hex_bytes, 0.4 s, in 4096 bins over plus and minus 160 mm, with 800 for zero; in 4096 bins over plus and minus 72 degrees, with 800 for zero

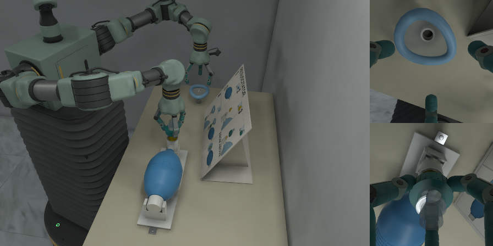R -43 733 871, 0 100 0, 97 0 -25, 44, tips 0 -29 146, 24 16 145, -27 17 146. L 69 741 1244, 0 100 0, 79 0 -62, 96, tips 0 56 146, 48 -28 147, -48 -28 146. Base. Camera 881, 0 63 78, 100 -1 0

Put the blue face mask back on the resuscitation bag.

800801801800800800CB380080080080080080080080080084D7F085B80180181352A800800800800800800800800800800800800
